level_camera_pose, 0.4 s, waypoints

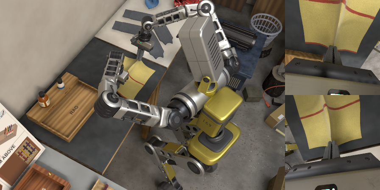R 58 1186 1084, -15 96 -25, -86 0 51, 2. L -55 1187 890, 0 100 0, 86 1 -50, 3. Base. Camera 2052, 5 82 58, 100 -6 0
R515796521485596475414500551002 L486797473500600500586501450003 B500500500

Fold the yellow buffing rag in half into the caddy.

R515795521485596475414500550002 L486795473500600500587500450005 B499500500
